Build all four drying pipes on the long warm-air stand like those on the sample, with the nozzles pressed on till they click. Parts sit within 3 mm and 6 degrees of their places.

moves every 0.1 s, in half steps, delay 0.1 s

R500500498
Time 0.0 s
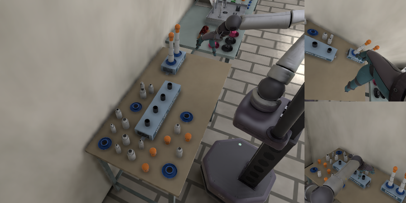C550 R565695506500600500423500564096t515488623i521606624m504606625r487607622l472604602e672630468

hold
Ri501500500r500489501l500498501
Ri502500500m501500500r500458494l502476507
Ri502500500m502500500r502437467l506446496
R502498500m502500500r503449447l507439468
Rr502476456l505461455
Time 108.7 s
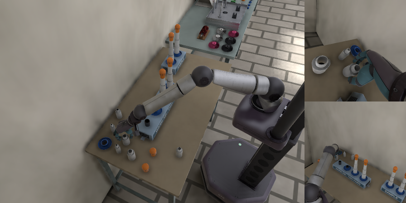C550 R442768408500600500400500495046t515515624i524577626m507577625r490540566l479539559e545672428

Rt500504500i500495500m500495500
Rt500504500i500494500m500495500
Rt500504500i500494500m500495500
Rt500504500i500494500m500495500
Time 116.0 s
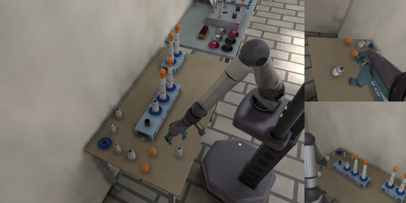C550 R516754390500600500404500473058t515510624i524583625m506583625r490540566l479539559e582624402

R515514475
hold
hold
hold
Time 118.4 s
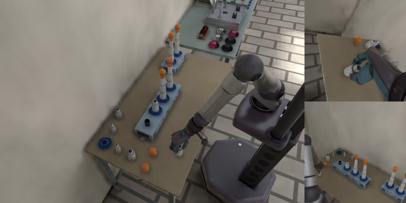C550 R518761386500600500404500470026t515524624i525565625m507566625r490540561l479540555e578629398

R474410561500514500500t504537485l500500498
R467412577500518500500i496481493m498480491r500501497l500501498
R459416590500520500500t505538484l500501498
R456422598500522500500t505539483l500501498
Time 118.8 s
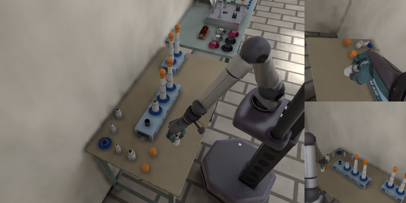C550 R512745400500600500402500481025t515525624i524565625m505566625r491541558l479541552e585620412

R456430602500524500500i497480492m500479490r499501498
R454436606500524500500t505540482i497479492l500501499
R454442606500524500500i497478492r499501499
R452446610500524500500t506541481m499478489r500501499
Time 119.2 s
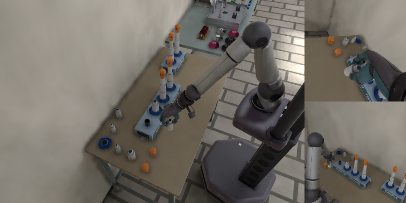C550 R503734418500600500400500495025t515525624i525565625m506566625r490542556l478542551e589616427

R452452612500526500500t506542480i496478491
R452456612500526500500t506543480m499477489
R450460614500526500500t506543479i495476490r500501500
R450466612502526500500
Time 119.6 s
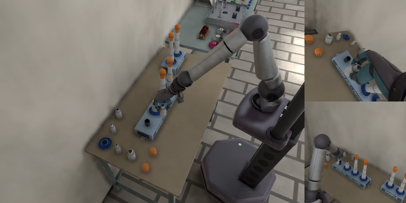C550 R495727437500600500401501510023t515525624i527564625m502563625r490543556l478542551e589617437

R454476604500524502500
R462486592502522502500
R473500569500516502500
R482508545500510500500i493475489
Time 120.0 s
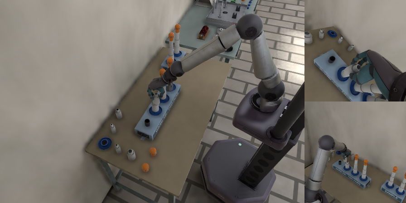C550 R488726451500600500402500522023t515526624i528564625m501563625r490543556l478542551e586620442

R493510524
hold
Ri488474488
hold
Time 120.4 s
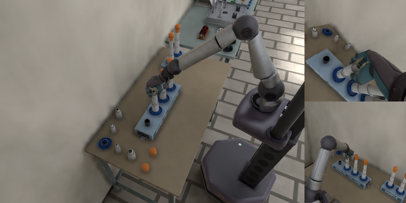C550 R487727454500600500403500523021t513527623i527566626m500562624r490543556l478542551e585621443

hold
R504500500502500502500m505480489
R504504500502500504500t503539481i497467486
R506508500504500506500t500536484i497468487m505483491
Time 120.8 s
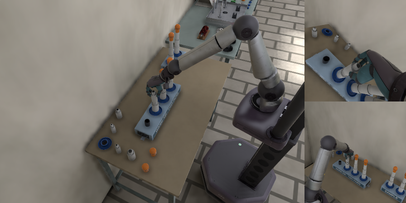C550 R487727454500600501403500523021t521528623i522570626m500559624r490543556l478542551e585621443

R506510500502500506500t496529488i498472489m505487493r500500499l500500499
R506510500502500506500t495528490i496473490m505489494
R504510502t497529489i492473489m503490494
R504512502i496474491m503490495
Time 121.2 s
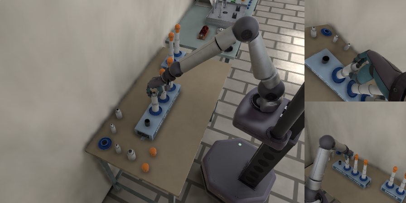C550 R488729454496600502403496523024t516525624i522567625m505561624r490543555l478542550e584621440

R502512500t500532488i499478492m501491496l500500501
R504514500t501534487i498477492r500500501
R504518502t502538484i497474490m500488494
R502498502t503541481i497472488m500485493l501500500
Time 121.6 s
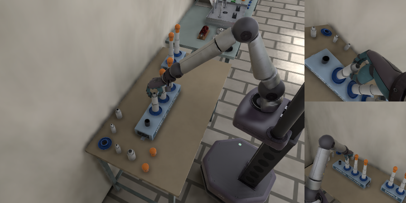C550 R487730453496600502403495523024t514526624i522567625m506562624r490543556l478542551e583621440

Rt504543480i498471488m500484492
hold
Rt508542480
Ri502474490m498485493
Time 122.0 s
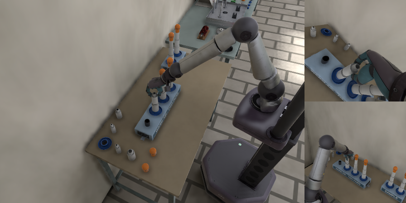C550 R487730454496600502403496523022t510527623i518566625m507562624r490543556l478542551e583621440

hold
Rt509537483i500476490m499487494r499501499
R504496500t511525490i493475489m500498499
R504492502t512520493i492472488m500502502
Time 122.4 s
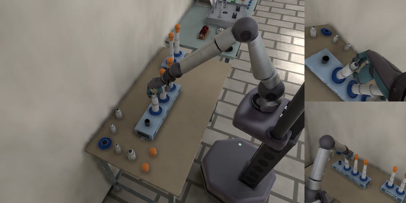C550 R487730454496600502403496523000t513547617i520552620m507556622r490544555l478542551e583621440

R502490506t504508499i501495500m499492498
R500492510t503488507i504510505m500502503r500497507l501498506
R500496508t503491506i504507504m500499502r501497511l501497509
R502500504t502493505i502502503m500498502
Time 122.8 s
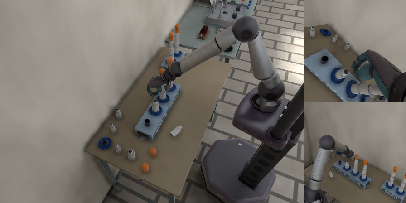C550 R487729455496600502403496523002t515540622i523558625m506556625r490541562l479540556e584621441

Rt500501502m500496501
R502498500i500495500m500496500r500500501
Rt500505500i500494499
Rt501513496i498492498m499493497r500500499l500500499
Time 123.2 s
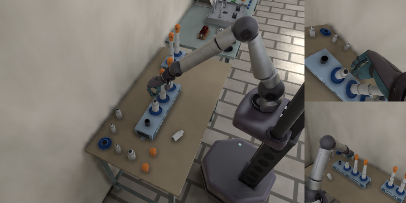C550 R487729455496600502403496523000t515541624i524552625m506551625r490541566l479539560e584621441

Rt504529486i496485494m498485492r500500497l500500498
R504498500t506539475i494480489m498480487l501500497
Rt504531483i496484492m498485491r500500497l501501497
Rt502521489i498489495m498490494r500500497
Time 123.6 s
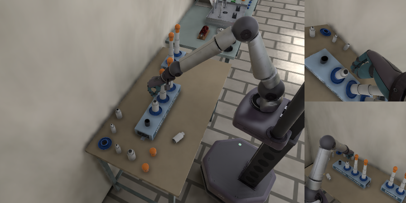C550 R487729455496600502403496523000t516547622i524550625m506548624r490541563l479539557e584621441

Rt501512494i498494497m499495497l500500498
Rt499503498i498498500m498499500r499500497l500500498
Rt498499499i499500500m497502501l500500498
Rr500500498
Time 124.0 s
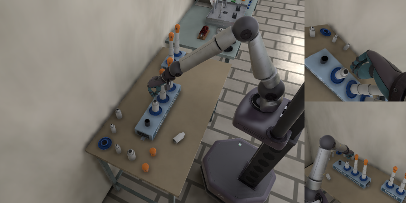C550 R487729455496600502403496523000t516544623i525551626m505549625r490540560l479540554e584621441

Rt500494501i501505501m500507502r500500499
R504496500t499482502i501517502m500520502r500500502l500500502
R506494498498502500500t499472501i500526501m500527501r500501505l500499505
R508494496t500475500m501523499r500500506
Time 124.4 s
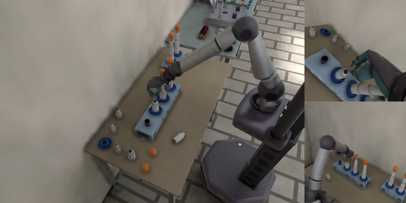C550 R487728455496600502403496523024t515528624i526566627m505567627r490540561l479539556e584621441

R514500489494506502500i499514499m501514499l500500504
R519506481492508502500t500494500i499506499
R531514469486514505500r500500501
R540522458482518505500
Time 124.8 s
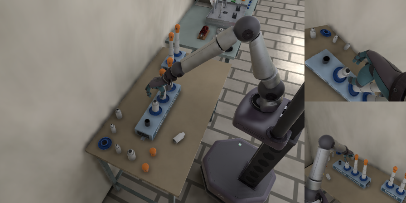C550 R491730451495600496404496529053t515513624i524580626m506581626r490540566l478539560e585620439

R550534450478522507500t500501500i499500499m501499499
R558542442474526507500
R562548438472528509500m500499500
R564550437472528511500
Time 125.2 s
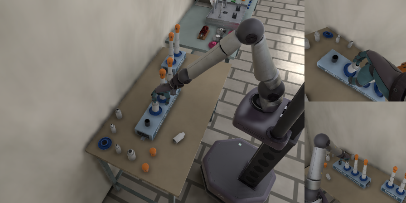C550 R500737440489598483410497544051t515514624i523580625m506580625r490540566l478539560e585619430

R564552437474528513500
R564554437474528513500
R564556437474528513500
R566558437475528515500
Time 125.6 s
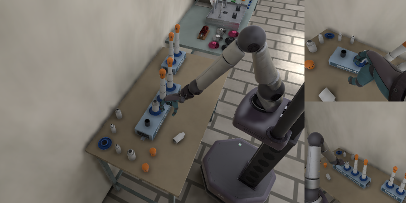C550 R508745430479594472418498557051t515514624i523580625m506580626r490540566l478539560e583620419

R566560437477530517500
R566562435477530517500
R560560440479526517500
R554556448483524515500e448556446
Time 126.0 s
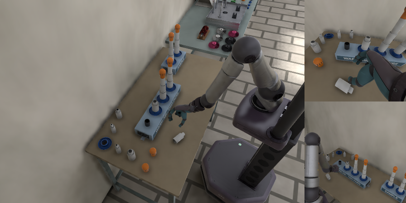C550 R518755419464586465429499570051t515514624i523580625m506580626r490540566l478539560e575627410

R542546460486518513500e456552452
R531536473490514508500
R519522483
R510512494
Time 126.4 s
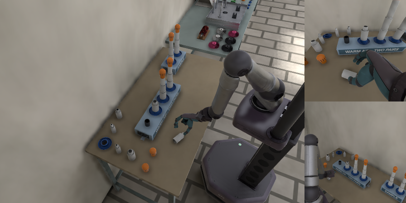C550 R523762414456582463435500576051t515514624i523580625m506580626r490540566l478539560e569635404

hold
R502500500
hold
hold
R502512500
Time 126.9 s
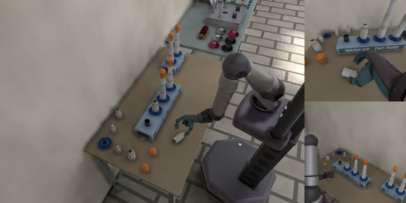C550 R524762413456582463436500576051t515514624i523580625m506580626r490540566l478539560e568635403

R502528502
R502546502
R502554502
R502552502
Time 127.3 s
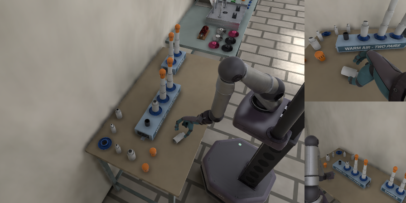C550 R524770413456582463435500576051t515514624i523580625m506580626r490540566l478539560e563642403

R504544502
R504532502
R504522500
hold
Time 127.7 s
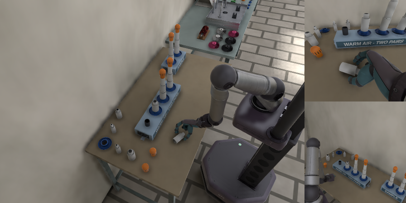C550 R524775414456582463435500576051t515514624i523580625m506580626r490540566l478539560e558649402

hold
hold
Rt500503501i500497501m500496500
Rt500505501i500495501m500495500
Rt500505500m500495500
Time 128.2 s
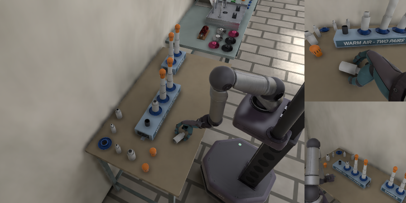C550 R524776413456582463435500576046t515516625i523578626m506576626r490540566l478539560e558650402

Rt500505500i500494500m500495500
Rt500505500i500494500m500495500
Rt500504500i500493500m500495500
Rt500504500i500493500m500495500
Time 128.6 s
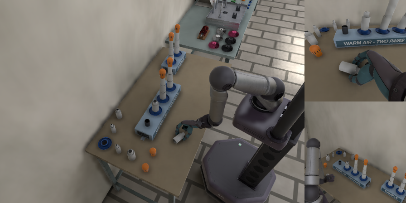C550 R524776413456582463435500576035t515521625i523571626m506571626r490540566l478539560e558650402

Rt500505500i500493500m500495500
Rt500500499i500498500m500494500
Rt501510498i500494498m500496498r500500499l501500499
Rt502523494i499489496m500492496r500500497l501500497
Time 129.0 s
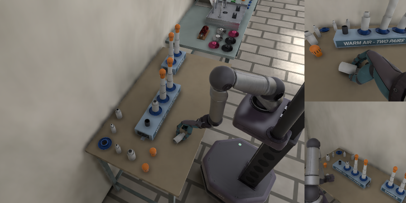C550 R524776413456582463435500576031t515521625i524567626m506567626r490540566l478539560e558649402

Rt503534489i498484495m500488494
Ri498485495m500487495r500500497l501500497
Rt504533489i498484495m499486495r500500497l500500498
Rt504532489m499485494l500500498
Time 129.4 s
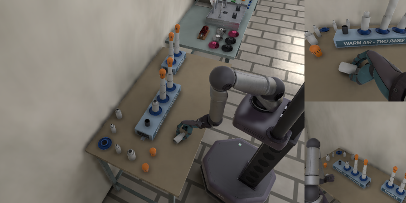C550 R524776413456582463435500576028t515524624i524566625m507567625r490540562l479539556e558650402

Ri497483495r500500497l500500498
hold
Rr500501497l500501498
hold
R502494502
R502486502r499501498l500501498
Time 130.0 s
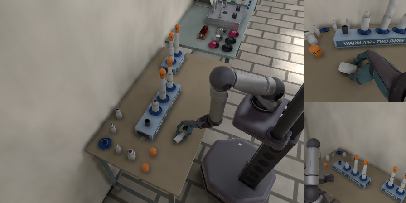C550 R524776413456582463435500576028t515524624i524566626m506567625r490541558l479540553e558649402

R502466502e524468497
R502448500
R496428504504494498500r500502499l500501499
R490416510508486492500
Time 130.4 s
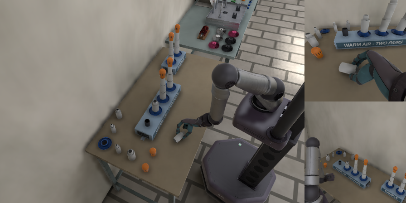C550 R524769414456582463435500576027t515524624i524566626m506567625r490542556l478541551e563642403

R483414517514476487500
R479422521517470483500
R477434523519466483500
R475442525521464481500
